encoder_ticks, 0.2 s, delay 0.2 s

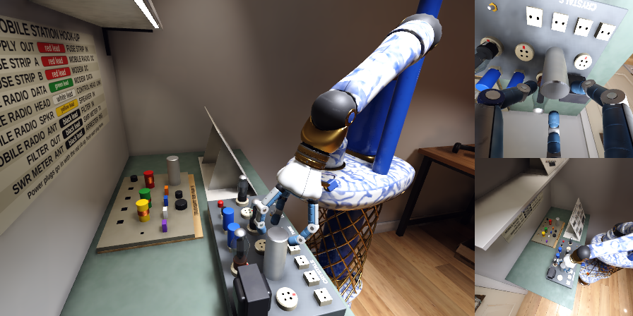R joints -85 40 -63 106 35 41 -45, 493 270 173, 35 -4 -93, 54 83 17, 56, tips 0 -36 146, 31 18 146, -31 18 146. Torso joints 576. Base. Camera 756 566 497, -45 -80 -40, -88 48 3
1081,2507,1332,3249,2443,2509,1532,56,0,-36,146,31,18,146,-31,18,146,576,0,0,2048

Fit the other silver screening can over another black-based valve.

1077,2419,1239,3227,2373,2617,1503,56,0,-35,146,31,18,146,-31,18,146,578,0,0,2048
